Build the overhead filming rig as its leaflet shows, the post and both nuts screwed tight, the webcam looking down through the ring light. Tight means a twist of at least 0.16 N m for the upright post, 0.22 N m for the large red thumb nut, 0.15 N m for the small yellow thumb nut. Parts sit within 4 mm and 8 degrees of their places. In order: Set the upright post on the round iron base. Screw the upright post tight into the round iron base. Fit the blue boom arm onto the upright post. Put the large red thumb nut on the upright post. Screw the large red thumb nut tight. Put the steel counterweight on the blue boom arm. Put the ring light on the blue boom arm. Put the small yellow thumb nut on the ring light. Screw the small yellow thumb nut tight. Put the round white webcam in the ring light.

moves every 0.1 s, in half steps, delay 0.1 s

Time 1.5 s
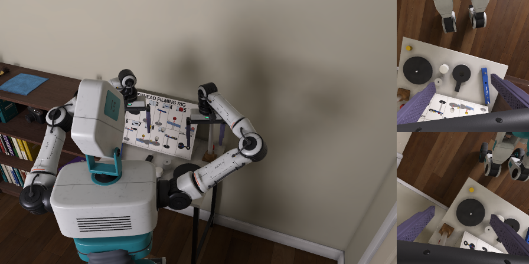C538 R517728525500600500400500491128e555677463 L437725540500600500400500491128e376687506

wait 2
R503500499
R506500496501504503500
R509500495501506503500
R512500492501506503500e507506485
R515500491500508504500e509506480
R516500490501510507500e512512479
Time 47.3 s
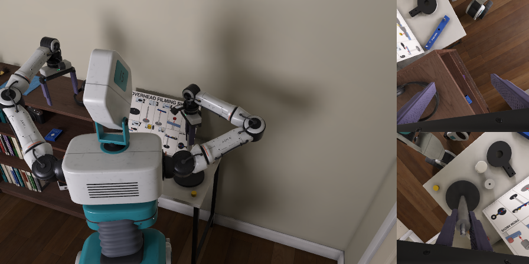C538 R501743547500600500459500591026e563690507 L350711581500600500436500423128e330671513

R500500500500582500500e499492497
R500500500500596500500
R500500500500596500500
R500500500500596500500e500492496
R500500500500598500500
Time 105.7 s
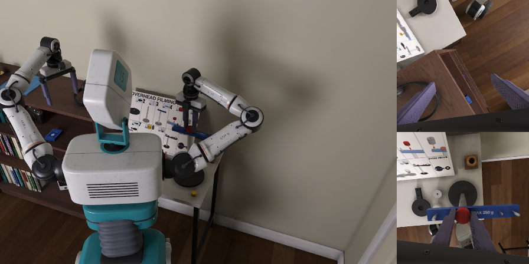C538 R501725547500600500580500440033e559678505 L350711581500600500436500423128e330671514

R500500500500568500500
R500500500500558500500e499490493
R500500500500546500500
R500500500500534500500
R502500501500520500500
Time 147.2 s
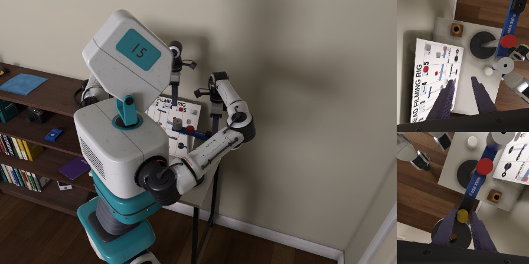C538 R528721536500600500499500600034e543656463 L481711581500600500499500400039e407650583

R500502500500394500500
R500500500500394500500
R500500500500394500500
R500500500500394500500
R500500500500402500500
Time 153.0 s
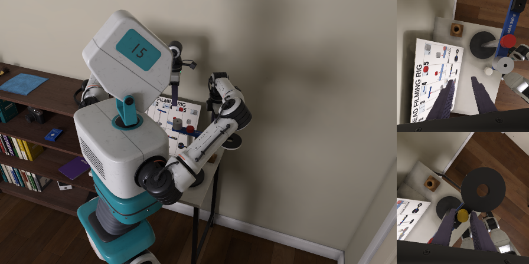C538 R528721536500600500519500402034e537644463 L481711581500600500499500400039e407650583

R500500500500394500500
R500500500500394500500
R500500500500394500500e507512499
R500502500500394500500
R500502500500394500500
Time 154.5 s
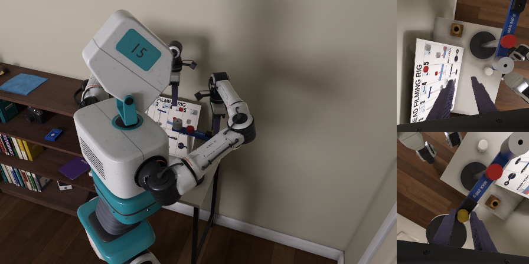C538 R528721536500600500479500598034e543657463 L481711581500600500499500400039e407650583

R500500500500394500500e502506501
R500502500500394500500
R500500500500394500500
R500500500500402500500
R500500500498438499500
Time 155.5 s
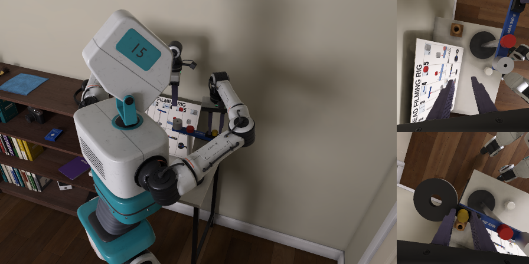C538 R528721536500600500400500507034e544661463 L481711581500600500499500400039e407650583

hold
hold
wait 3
R500500500500546500500
R500500500500592500500
R500500500500606500500e498486495
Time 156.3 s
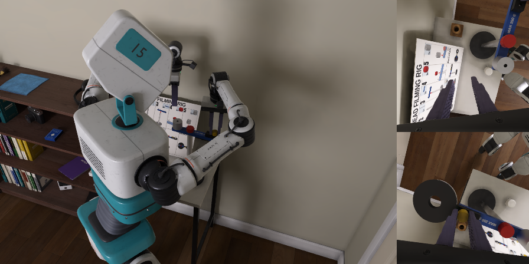C538 R528721536500600500402500521024e543660464 L481711581500600500499500400039e407650583

R500500500500606500500
R500500500500606500500
R500500500500606500500
R500500500500606500500
R500500500500606500500
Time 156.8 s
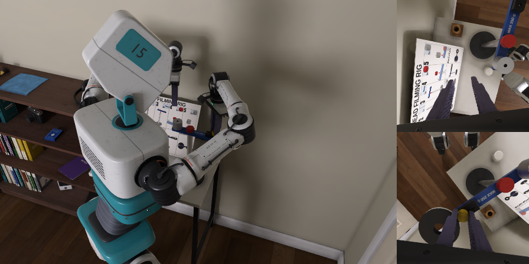C538 R528721536500600500466500594024e543657463 L481711581500600500499500400039e407650583

R500500500500606500500
R500500500500606500500e494480499
R500500500500606500500
R500500500498606499500
R500500500498606499500
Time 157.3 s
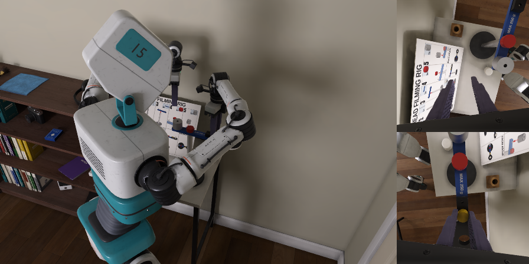C538 R528721536500600500562500578024e542653462 L481711581500600500499500400039e407650583

R500500500500606500500
R500500500500606500500
R500500500500606500500
R500500500500606500500
R500500500500606500500e488478501
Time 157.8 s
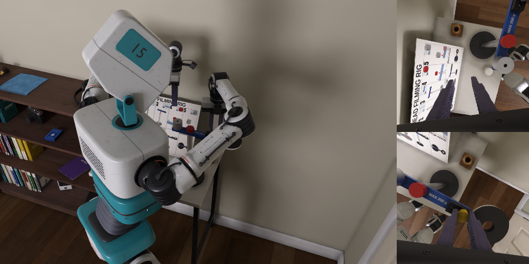C538 R528721536500600500600500499024e540650462 L481711581500600500499500400039e407650583

R500500500500606500500
R500500500500608500500
R500500500500608500500
R500500500500606500500
R500500500500606500500
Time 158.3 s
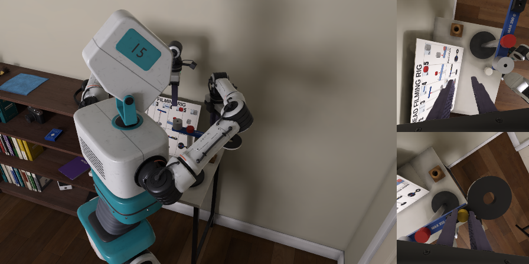C538 R528721536500600500542500409024e537645462 L481711581500600500499500400039e407650583

R500500500500606500500
R500500500500606500500e479476504
R500500500500606500500
R500500500500606500500
R500500500500598500510
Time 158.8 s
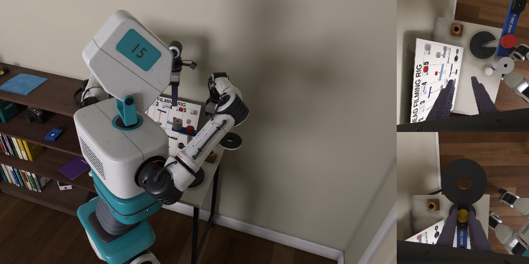C538 R528721536500600500445500417024e533639463 L481711581500600500499500400039e407650583

R500500500500560500500
R500500500500520500500
hold
hold
hold
R500500500500454500500
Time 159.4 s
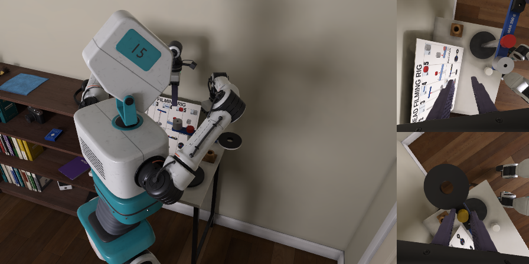C538 R528721536500600500413500451034e530637463 L481711581500600500499500400039e407650583

R500500500500410500500
R500500500500396500500
R500500500500394500500
R500500500500394500500
R500500500500394500500
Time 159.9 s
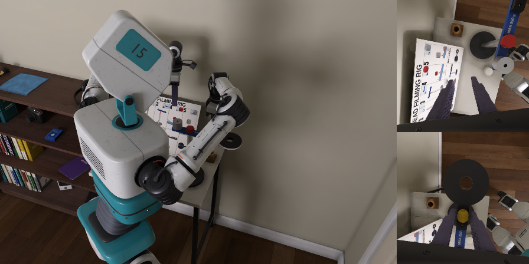C538 R528721536500600500469500405034e535641463 L481711581500600500499500400039e407650583

R500500500500394500500
R500500500500394500500e509512500
R500500500500394500500
R500500500500394500500
R500502500500394500500
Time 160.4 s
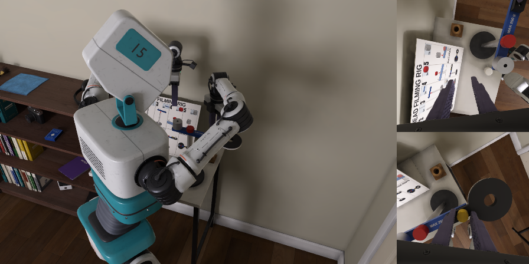C538 R528721536500600500565500424034e538646462 L481711581500600500499500400039e407650583

R500500500500394500500
R500500500500394500500
R500500500500394500500
R500500500500394500500
R500500500500394500500
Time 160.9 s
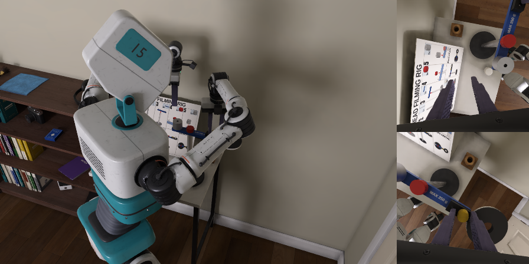C538 R528721536500600500599500515034e541651463 L481711581500600500499500400039e407650583

R500500500499394502500e504510502
R500500500499394502500
R499500502500394500500
R500502500500394500500
R500500500500394500500
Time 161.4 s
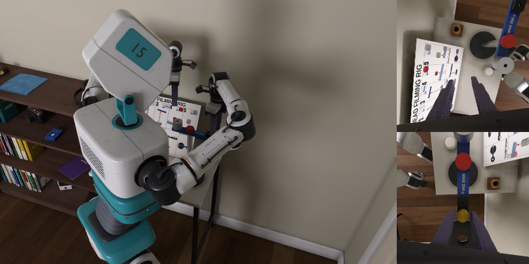C538 R528721536500600500539500592034e542655463 L481711581500600500499500400039e407650583

R500500500500394500500
R500500500500394500500
R500500500500394500500
R500500500500394500500
R500500500500394500500e500504500
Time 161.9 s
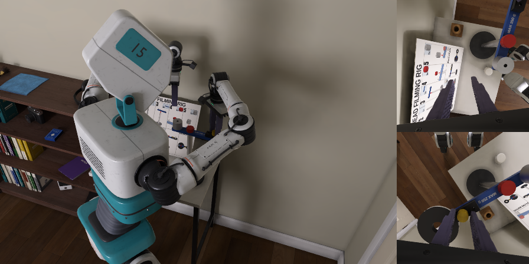C538 R528721536500600500442500582034e543659463 L481711581500600500499500400039e407650583

R500500500500394500500
R500500500500402500500
R500500500500440500500
R500500500500478500500
hold
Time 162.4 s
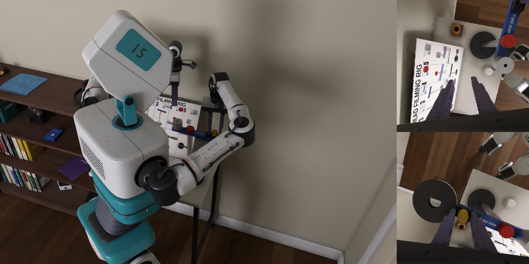C538 R528721536500600500400500509034e544661463 L481711581500600500499500400039e407650583

R500500500500502500466
hold
hold
hold
hold
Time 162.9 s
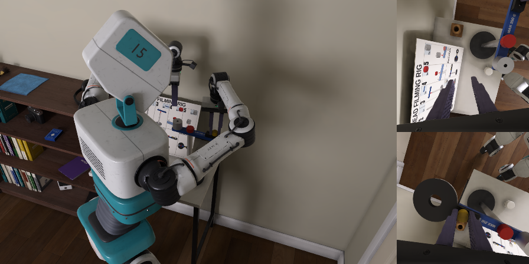C538 R528721536500600500400500508025e544661463 L481711581500600500499500400039e407650583

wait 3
R500500500501544498500
R500500500500590500500
R500502500500606500500
R500500500498606499500
R500500500500606500500e496482500
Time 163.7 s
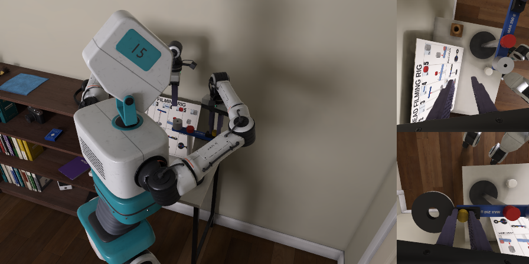C538 R528721536500600500418500558024e544660463 L481711581500600500499500400039e407650583

R500500500500606500500
R500500500500606500500
R500500500500606500500
R500500500500606500500
R500500500500606500500
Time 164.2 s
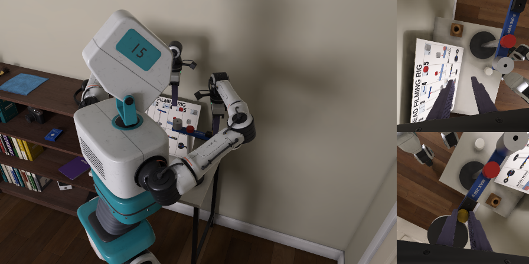C538 R528721536500600500506500600024e543656463 L481711581500600500499500400039e407650583

R500500500500606500500
R500500500500606500500
R500500500500606500500e493484501
R500500500500606500500
R500500500500606500500
